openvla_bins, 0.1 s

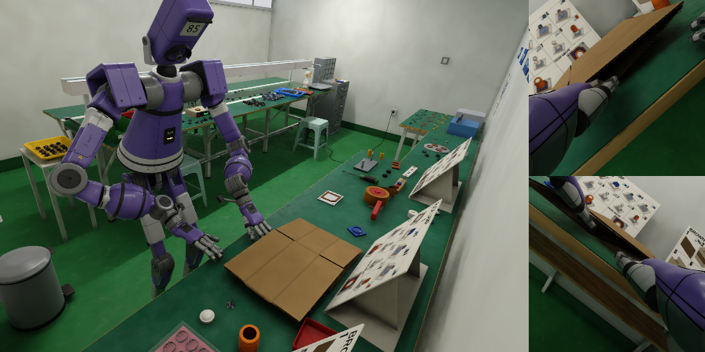R -223 282 1053, 22 93 29, 84 -3 -54, 27, tips 55 104 74, 26 139 102, 4 153 102, -18 145 97. L -46 242 1148, 2 93 37, -67 -26 69, 31, tips 55 -103 75, 27 -144 96, 4 -155 100, -18 -145 96. Base. Camera 1522, 8 -88 -46

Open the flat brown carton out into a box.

128 130 128 128 128 128 74 128 128 128 128 128 128 128 128 128 128 128 128 128 126 128 131 129 131 79 128 128 128 128 128 128 128 128 128 128 128 128 128 128 128
